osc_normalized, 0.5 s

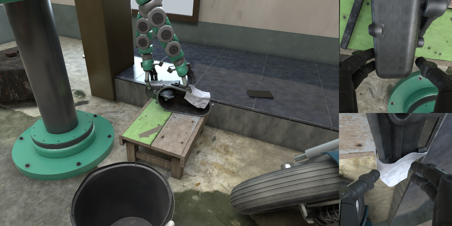R 653 249 373, 40 25 -88, -3 96 26, 50, tips 0 -34 146, 12 33 147, -12 33 147. L 427 271 328, 17 -6 -98, 3 -100 6, 62, tips 0 42 145, 12 -37 147, -12 -37 147. Camera 826 -808 903, -22 80 -55, 96 28 3

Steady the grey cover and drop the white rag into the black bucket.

[-0.003, -0.001, -0.084, 0.000, 0.000, 0.000, 0.20, 0.000, 0.000, 0.000, 0.000, 0.000, 0.000, 0.000, 0.000, 0.000, -0.002, -0.002, -0.020, 0.000, 0.000, 0.000, 0.35, 0.000, -0.099, -0.017, 0.000, 0.057, -0.014, 0.000, 0.060, -0.015]
